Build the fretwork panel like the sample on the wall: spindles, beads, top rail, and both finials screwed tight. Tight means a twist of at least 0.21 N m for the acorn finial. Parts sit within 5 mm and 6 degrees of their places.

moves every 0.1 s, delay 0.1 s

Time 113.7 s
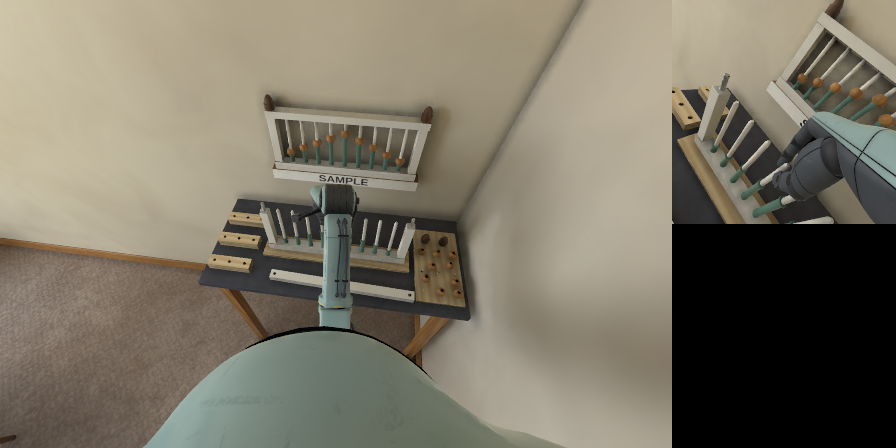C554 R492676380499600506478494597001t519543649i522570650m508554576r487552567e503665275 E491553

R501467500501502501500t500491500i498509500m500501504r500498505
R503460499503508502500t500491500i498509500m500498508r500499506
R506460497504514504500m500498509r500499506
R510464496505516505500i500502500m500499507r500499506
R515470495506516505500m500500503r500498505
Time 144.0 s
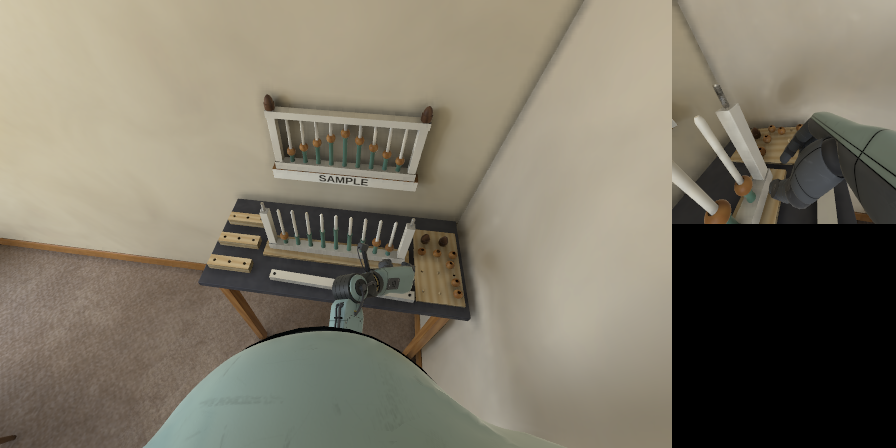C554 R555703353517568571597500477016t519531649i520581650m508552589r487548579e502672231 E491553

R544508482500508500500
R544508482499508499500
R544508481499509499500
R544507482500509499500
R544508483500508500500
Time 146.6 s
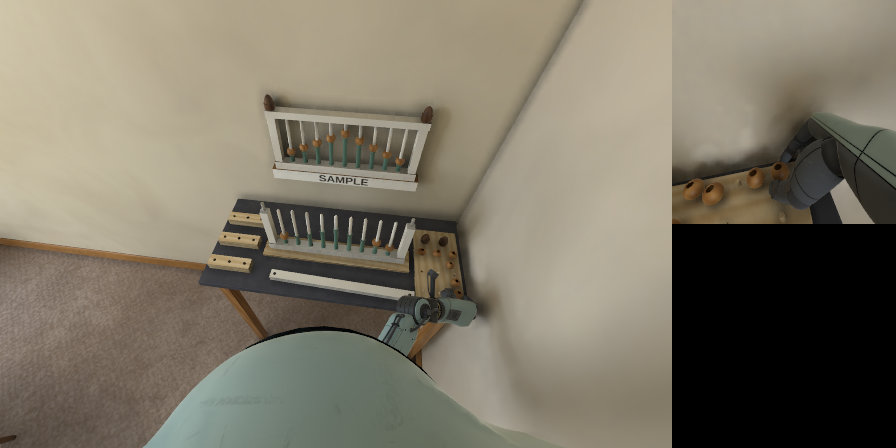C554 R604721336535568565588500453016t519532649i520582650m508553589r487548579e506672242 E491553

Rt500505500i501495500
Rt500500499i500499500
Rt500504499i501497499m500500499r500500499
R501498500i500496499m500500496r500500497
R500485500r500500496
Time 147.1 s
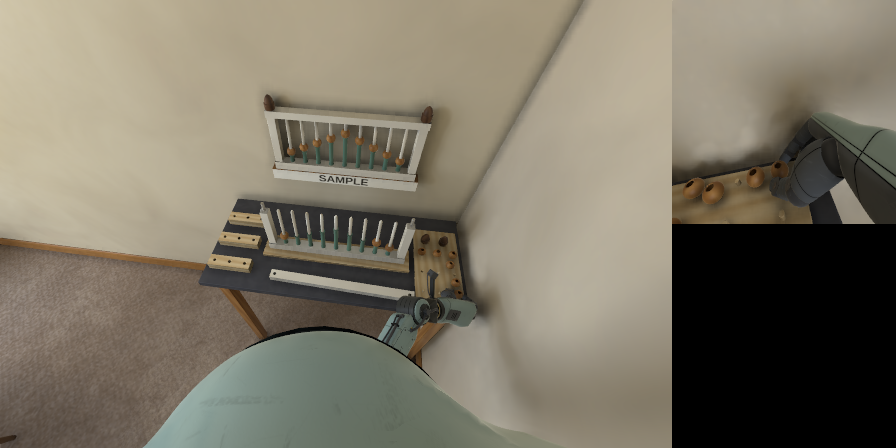C554 R603722336535568565588500453012t520534649i521579650m508553589r487548579e506672242 E491553

R498472501m500500496r500500496
R491474502m500500497r500501497
R483481505500499500500
R470483509500498500500
R460481512500498500500
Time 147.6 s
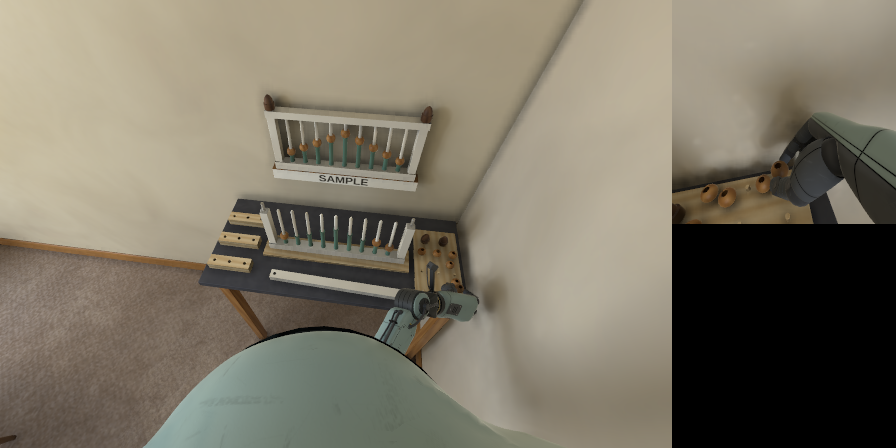C554 R599711337534568565588500453012t520535649i520578650m508553583r487549574e504672240 E491553

R455479513500498500500t500504499m500500499r500500499
R453478513500497500500t500506499i501495499m500500498
R453479513500497500500r500500498
R454479514500497500500m500500498
R453480514500497501500r500501499
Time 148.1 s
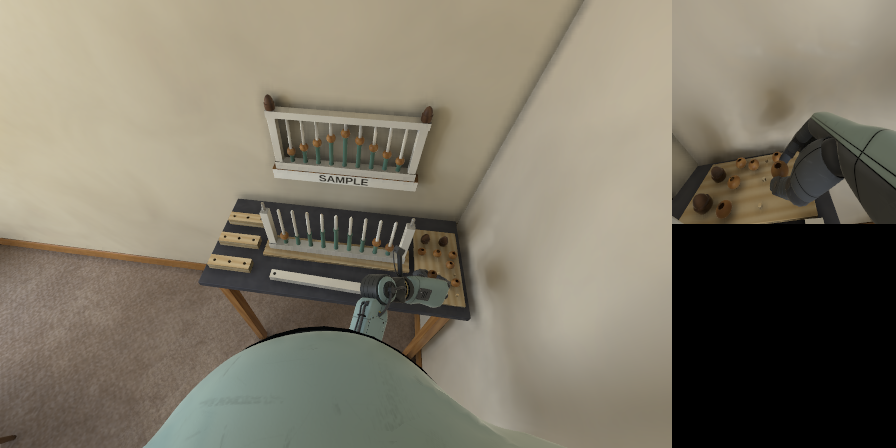C554 R575699343533568566590499456011t520535649i521578650m508553582r487549572e502672235 E491553

R453480514500497501500
R453480514500496500500
R453480515
R453480515500497501500
R452480515500496501500
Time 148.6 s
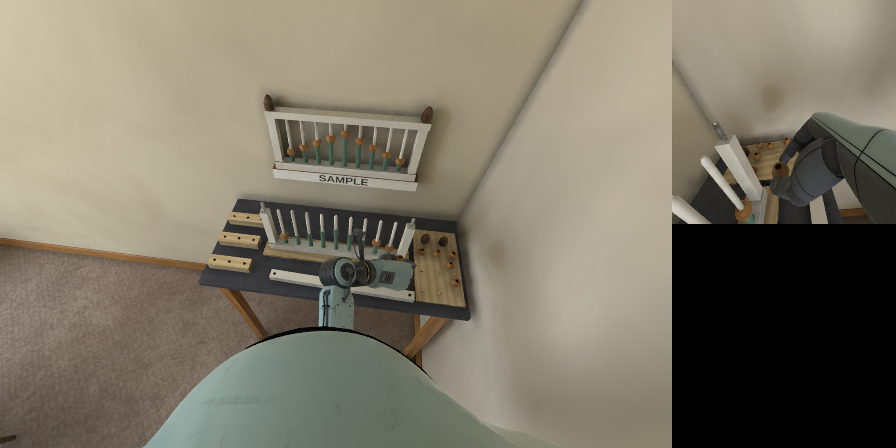C554 R549688350530568567592499460011t519535649i521578650m508553580r487550571e503672238 E491553

R453480515
R452482514500497501500
R452483516500497501500
R452484517500497500500
R452485519500497500500
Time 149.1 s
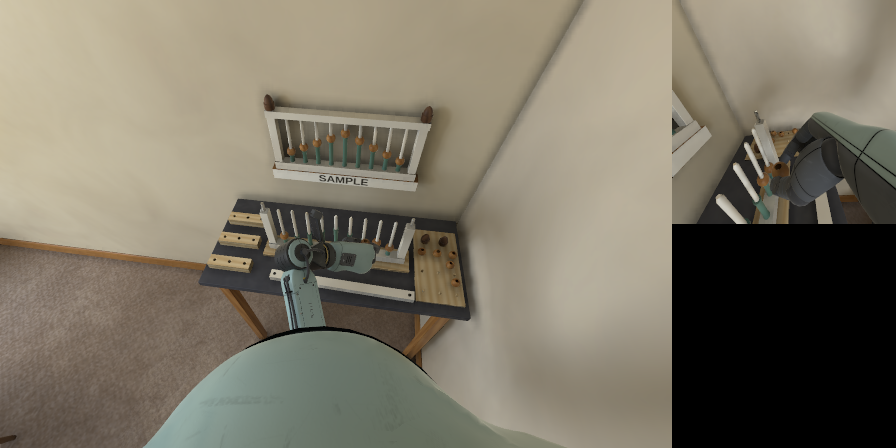C554 R522678358526568569594500465011t519535649i521578650m508553580r487550571e499672249 E491553

R452486520500497501500t502505499
R452486521500497501500
R452487521500497500500
R453489522
R453490522500498501500
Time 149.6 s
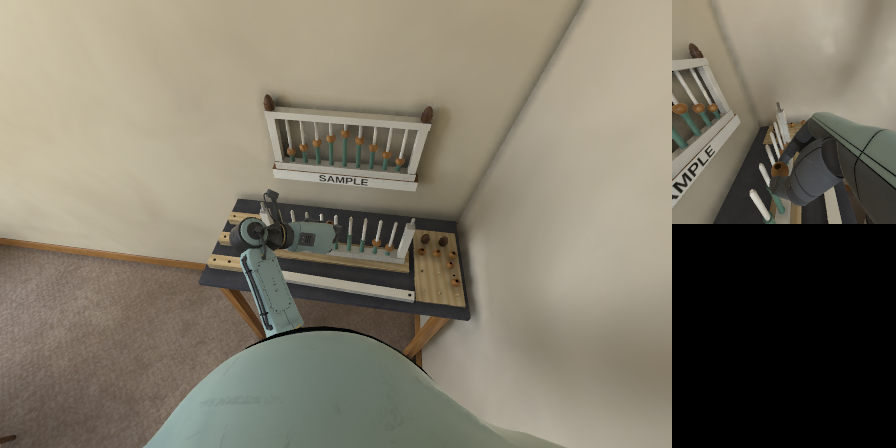C554 R495670368523568570595499469011t521535649i521578650m508553580r487550571e488668264 E491553

R453490523500497501500
R456492522500497500500
R467497517
R479501511
R491502505500499501500
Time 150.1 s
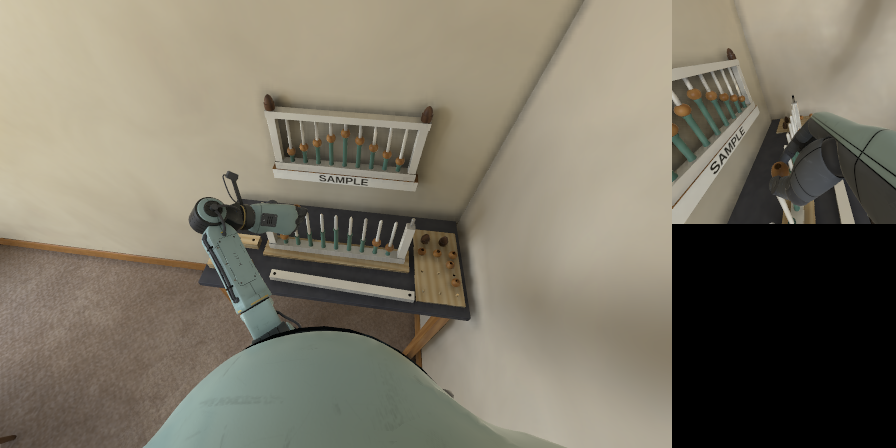C554 R472666379521568570596499472011t521535649i521578650m508553580r487550571e475660278 E491553

R498500501t500504499i500496499
Rm500500501r500499501
hold
hold
R501501500
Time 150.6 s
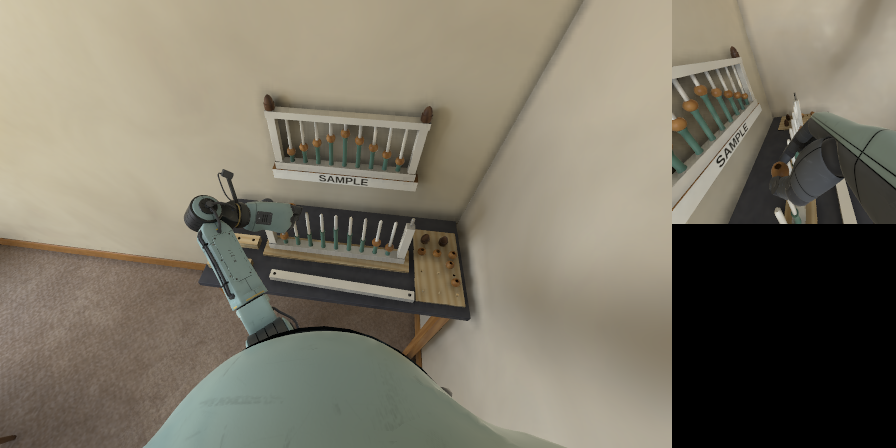C554 R469666381520568571596500473012t520535649i520578650m508553581r487550572e473659279 E491553

R502503500
R501505500
R500508500
R500512500
R500516500
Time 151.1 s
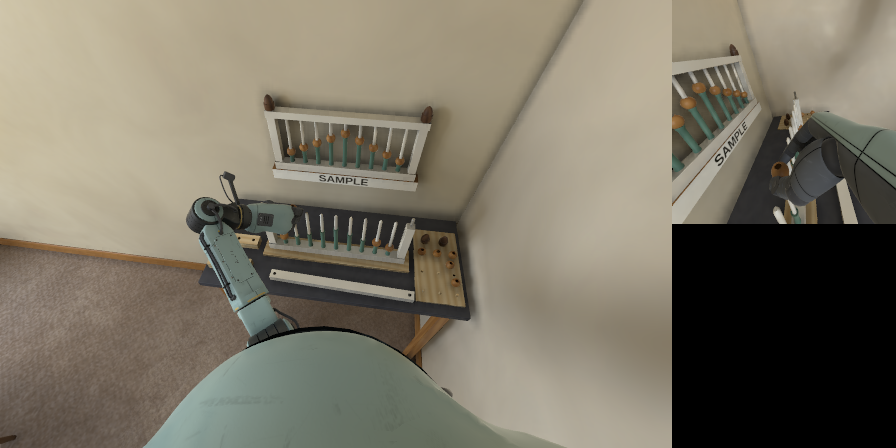C554 R469668381520568571596500473012t520535649i520578650m508553581r487549572e474659279 E491553

R500523500
R500531500
R500536500
R500538500
R500538499
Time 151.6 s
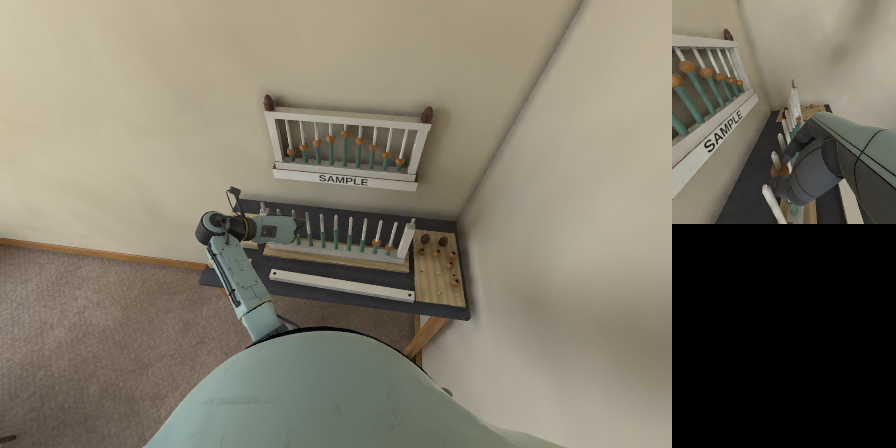C554 R469683381520568571596500473012t520535649i520578650m508553581r487549572e475661276 E491553

R500536499
R500527500
R500517500t500505499i501495499
R500508500i501494499
Rt500504499i501496499
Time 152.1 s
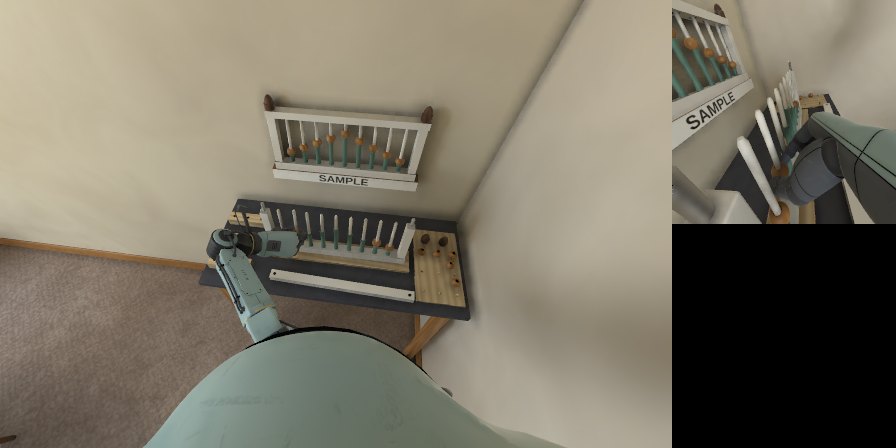C554 R469700381520568571596500473012t520535649i520578650m508553581r487549572e476661275 E491553

R500501499i500496499
Rm500500501
hold
Rt499503499i500497499
R501501501t500501500i500499500m500500499
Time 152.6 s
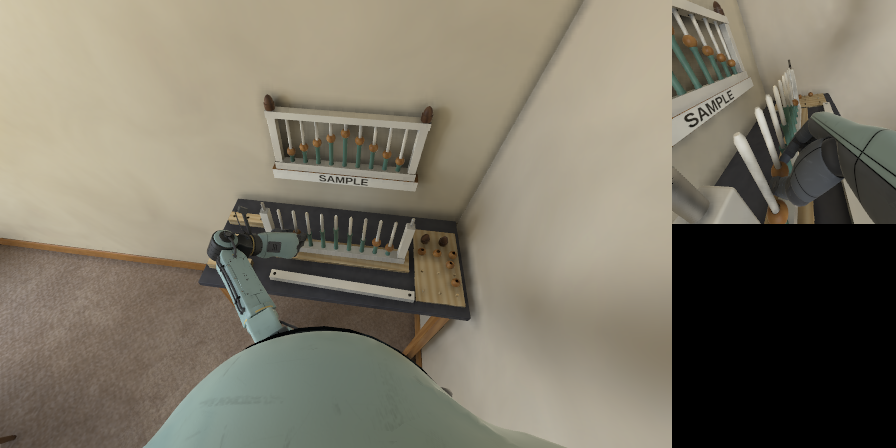C554 R469700381520568571596500473012t521535649i520578650m508553582r487549572e476661275 E491553

R501502501t500499500i500501500
hold
Rt500499500i500501500
Rt500499500i500501500
R499499496t500498500i500502500
R495498483t500499500
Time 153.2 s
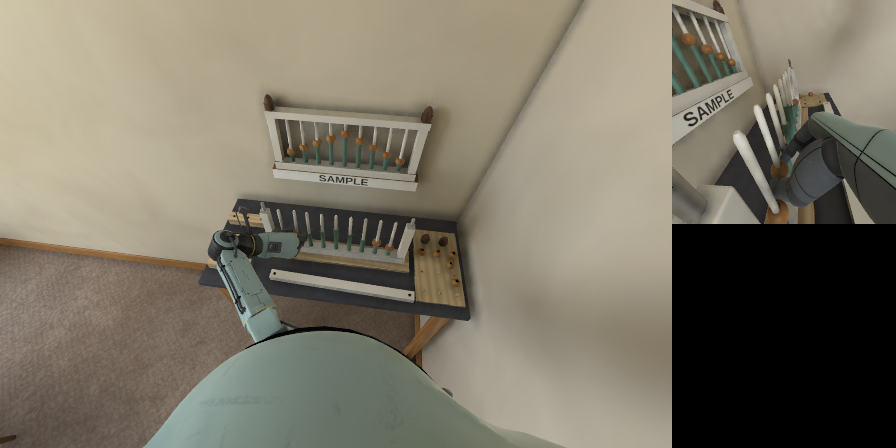C554 R469701381520568571596500473014t520533649i520580650m508553581r487549572e476661275 E491553

R494498472t500499500i499500500m500500503r500499503
R500498473i500499500m500498505r500499505
R510499479t499499500r500499505
R526502486m500499504r500500504
R539503490500501500500
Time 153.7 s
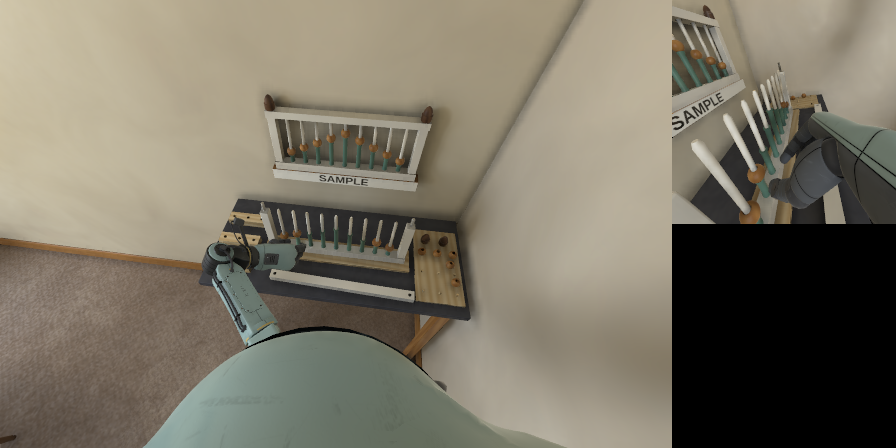C554 R470700370520568571596500473015t520532649i520581650m508551585r487548577e480666267 E491553

R547504491m500501502
R551504490500502500500m500501502
R553504489
R553504490500501499500m499501502
R553504490500502499500
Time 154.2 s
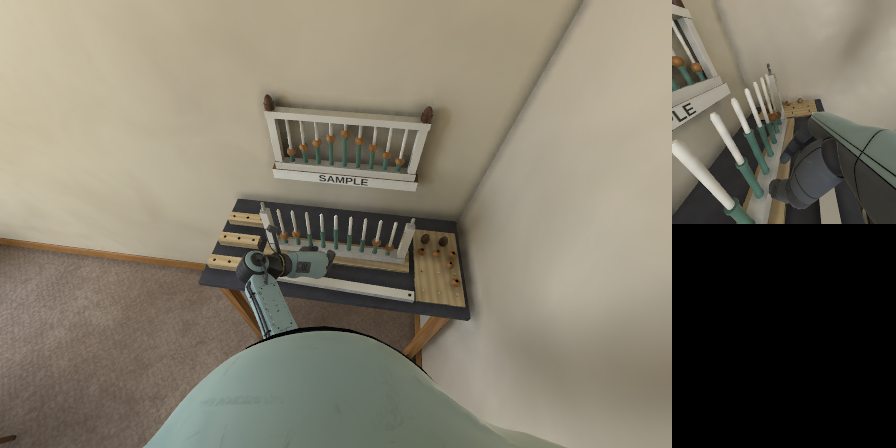C554 R495702364520569570596501472016t520531649i521580650m508552589r487548579e494671254 E491553

R553504490
R552504490
R552504489501502499500
R553504489
R553504490500502499500
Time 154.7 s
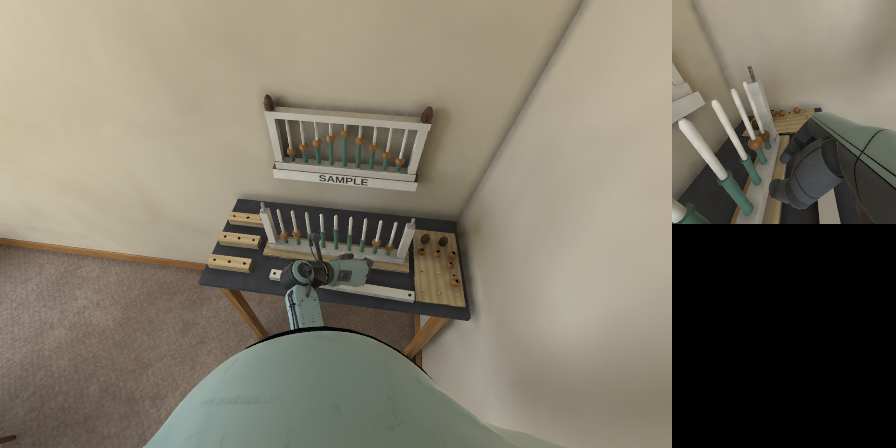C554 R525704358522568569595500470016t520531649i521580650m508552590r487548579e502672242 E491553

R552504490
R552504490
R553505490501502499500
R553504490
R553504490500502500500
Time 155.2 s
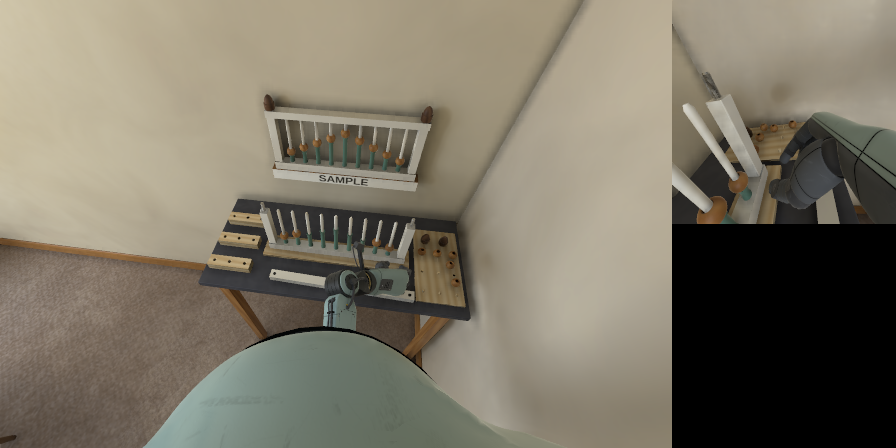C554 R554707353523568569595500468016t520531649i521580650m508552590r487548579e502672235 E491553

R553504490
R553504490500502499500
R553504490500503499500
R553505490
R550506491
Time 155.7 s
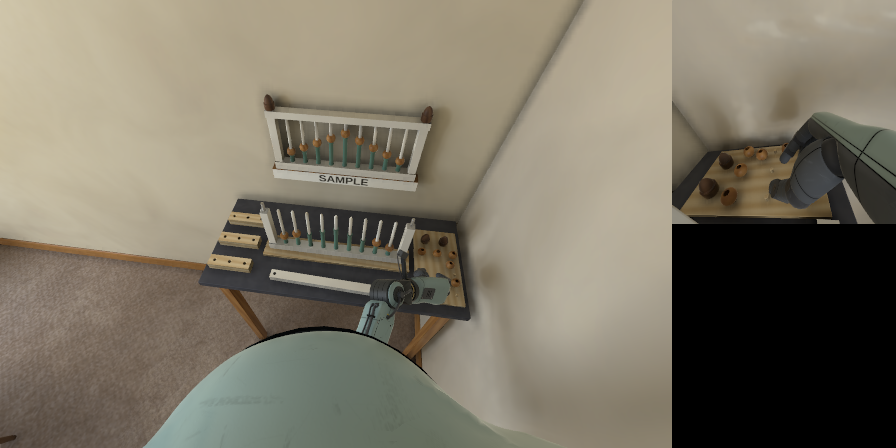C554 R583709347525568569594501465016t520531649i521580650m508552590r487548579e503672238 E491553

R537509493500502499500
R523511496
R511507499
hold
hold
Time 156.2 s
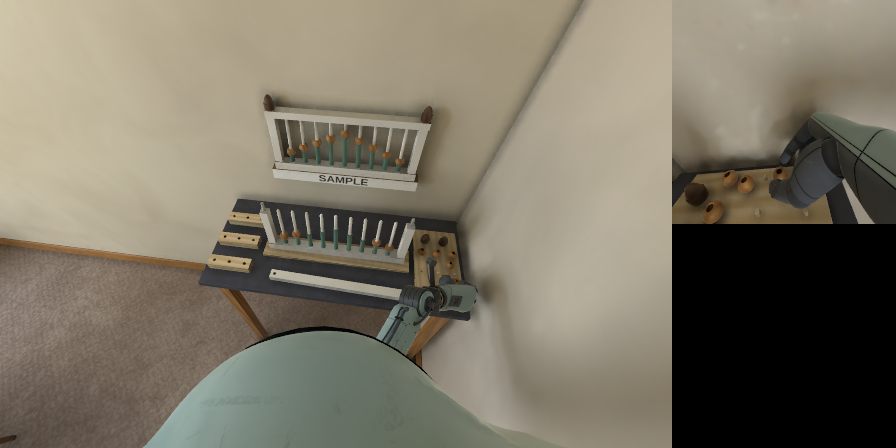C554 R601713344526568568593500464016t520531649i521580650m508552590r487548579e507672243 E491553

R500501500
R506507502t500497500i499504500
R511512504
R509515504
R504515502
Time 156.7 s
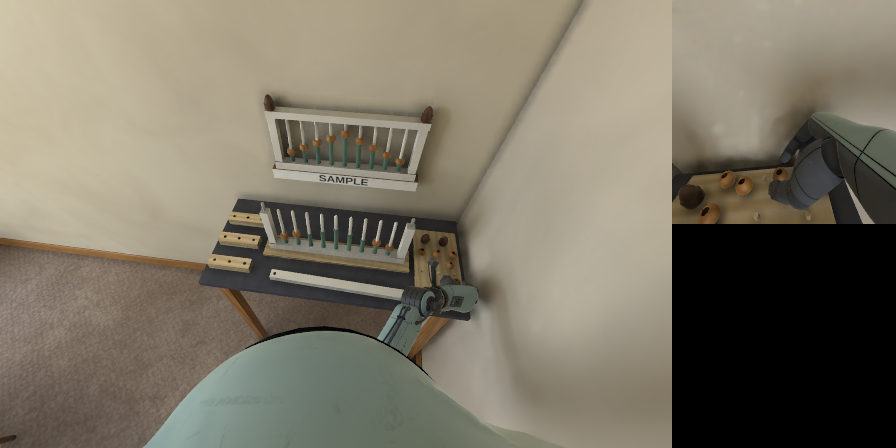C554 R603716345527568568593500464020t519529649i520583650m508553590r487548579e508672245 E491553

R501511500
R500507499
hold
hold
hold
